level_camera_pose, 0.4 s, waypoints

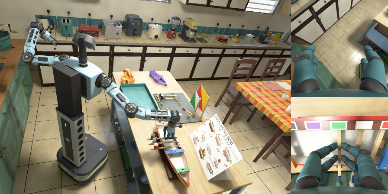R 347 1096 990, 0 100 0, 25 0 -97, 4, tips 18 -10 130, 19 10 130, -19 10 131, -19 -10 131. L -782 816 1791, 24 78 58, 88 7 -46, 112, tips 19 66 131, 19 -66 131, -19 -66 131, -19 66 131. Base. Camera 1211, 10 60 80, 99 -16 0
R587774497500600500525500403004t500500500i500500500m500500500r500500500 L305704698524578558588507454112t500500500i500500500m500500500r500500500 B500500500

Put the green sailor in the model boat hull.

R587774497500600500525500403016t500493500i500507500m500508500r500493500
